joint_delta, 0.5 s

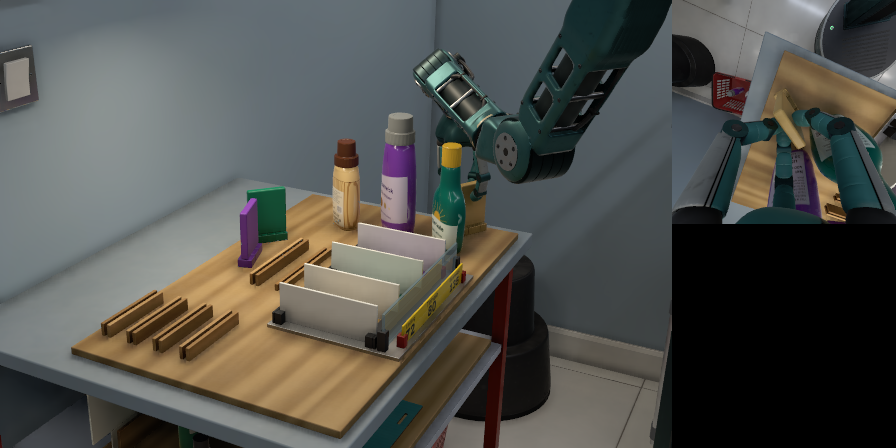R joints 69 25 82 -42 -85 -125, 162 -473 953, -13 -5 -99, 63 76 -12, 5, tips 0 -6 149, 17 10 152, -6 3 150. Torso joints 787. Base. Camera 489 1038 1519, -6 -92 -38, -100 6 0

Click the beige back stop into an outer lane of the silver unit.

R497516532495469485524t500522484i463479470m532482469 B500500500
